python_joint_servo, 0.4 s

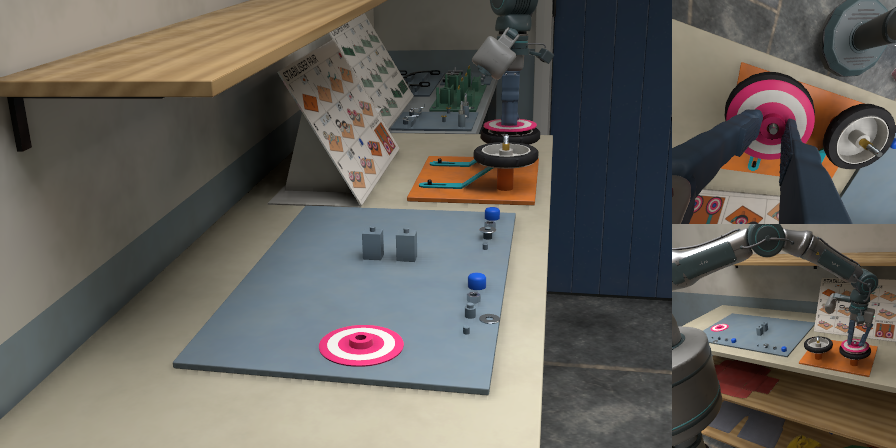R joints 73 68 56 6 62 -56, 254 -668 116, 6 12 -99, 34 93 13, 28. Torso joints 320. Base. Camera 818 1022 536, -10 -93 -34, -99 13 -5
arm.servo_j([1.279, 1.187, 0.975, 0.102, 1.077, -0.977])
arm.gripper.move(0.028)
torso.move(0.320)
base.move(0.000, 0.000, 0.000)

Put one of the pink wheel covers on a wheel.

arm.servo_j([1.281, 1.190, 0.976, 0.103, 1.072, -0.980])
arm.gripper.move(0.000)
